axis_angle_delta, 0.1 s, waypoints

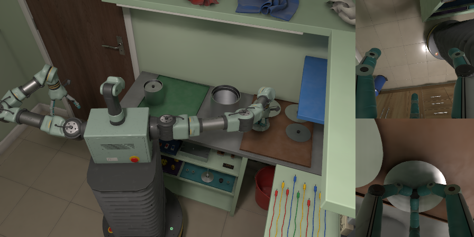R 307 -744 20, 0 0 -100, -90 43 0, 12, tips 0 -14 131, 12 7 131, -12 7 131. L 295 368 211, 0 0 -100, 0 -100 0, 142, tips 0 82 147, 71 -41 147, -71 -41 147. Base. Camera -857 -299 1351, 68 2 -74, 0 -100 -3

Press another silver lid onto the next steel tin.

right position: -4.0 5.0 9.0; rotation: -0.27 0.11 0.96 0.3; gripper: 0.0; thumb: 0.0 1.2 -0.9; index: -1.7 -0.9 -1.3; middle: 1.7 -1.0 -1.4
left position: -0.1 0.1 0.0; rotation: -0.23 -0.95 -0.20 0.1
base: 0.0 0.0 0.0
